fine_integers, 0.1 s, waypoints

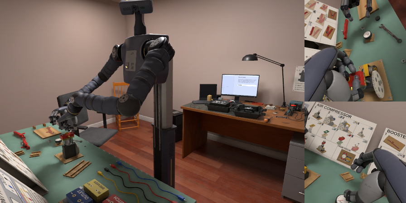R 499 -281 983, 29 51 -81, 83 29 47, 46, tips 15 16 124, 24 77 126, 7 77 126, -10 40 66, -21 39 60. L 471 -62 991, 0 0 -100, -50 87 1, 7, tips 17 -31 106, 18 -62 108, 7 -44 74, -10 -40 64, -22 -40 58. Base. Camera 637 978 1383, -54 -81 -23, -83 56 -2
49857,-28066,98260,-15885,-24940,-9535,4605,1522,1613,12449,2398,7720,12572,664,7715,12552,-974,3985,6606,-2125,3883,5962,47126,-6156,99124,8132,-30327,-76,661,1736,-3139,10641,1803,-6231,10799,664,-4370,7386,-980,-4034,6379,-2180,-3968,5779,0,0,0

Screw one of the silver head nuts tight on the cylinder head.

49854,-28052,98273,-15891,-24946,-9528,4630,1513,1623,12449,2400,7700,12570,663,7790,12543,-978,3976,6607,-2101,3884,5964,47162,-6015,99194,14658,-27850,-38,154,1736,-3639,10641,1803,-5731,10799,663,-4380,7412,-981,-4034,6402,-2081,-3868,5979,0,0,-10
